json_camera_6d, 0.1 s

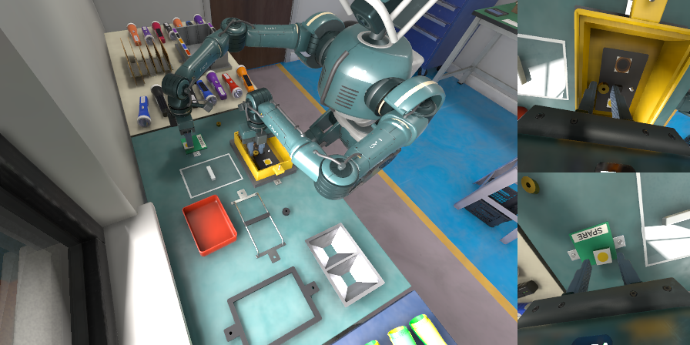R -249 -121 869, -6 59 80, 38 76 -53, 47. L -10 -76 856, -5 60 80, 93 -26 26, 26. Base. Camera 690, 5 -60 -80
{"right": {"position": [-0.249, -0.121, 0.869], "rotation": [0.924, -0.271, 0.270, 0.378, 0.760, -0.529], "gripper": 0.047}, "left": {"position": [-0.010, -0.076, 0.856], "rotation": [-0.364, -0.757, 0.543, 0.930, -0.262, 0.259], "gripper": 0.026}, "base": [0.000, 0.000, 0.000]}

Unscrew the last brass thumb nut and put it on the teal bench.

{"right": {"position": [-0.249, -0.121, 0.869], "rotation": [0.924, -0.271, 0.270, 0.378, 0.760, -0.529], "gripper": 0.047}, "left": {"position": [-0.010, -0.076, 0.855], "rotation": [-0.180, -0.793, 0.582, 0.982, -0.113, 0.151], "gripper": 0.026}, "base": [0.000, 0.000, 0.000]}
